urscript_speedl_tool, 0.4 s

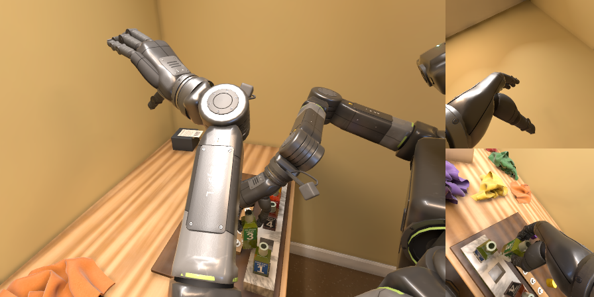R 56 436 390, -1 100 0, -100 -1 -7, 30, tips 15 25 124, 24 71 125, 6 71 125, -10 41 58, -21 41 52. L -161 87 449, -74 34 58, 27 94 -21, 96, tips 15 12 123, 21 -106 124, 4 -106 125, -13 -107 122, -28 -104 102. Camera 574, -1 49 87, 100 2 0

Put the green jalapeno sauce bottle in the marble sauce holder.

speedl(in_tool([-0.017, -0.102, 0.024, -0.01, 0.00, 0.74]), a=5) # right
rq_move(213) # right
set_thumb([0.000, 0.000, 0.000]) # right
set_index([0.000, 0.000, 0.000]) # right
set_middle([0.000, 0.000, 0.000]) # right
set_ring([-0.001, 0.003, -0.003]) # right
set_little([-0.001, 0.002, -0.002]) # right
speedl(in_tool([-0.001, 0.000, 0.000, 0.00, 0.00, 0.00]), a=5) # left
rq_move(0) # left
set_thumb([0.000, 0.000, 0.000]) # left
set_index([0.000, 0.000, 0.000]) # left
set_middle([0.000, 0.000, 0.000]) # left
set_ring([0.000, 0.000, 0.000]) # left
set_little([0.000, 0.000, 0.000]) # left
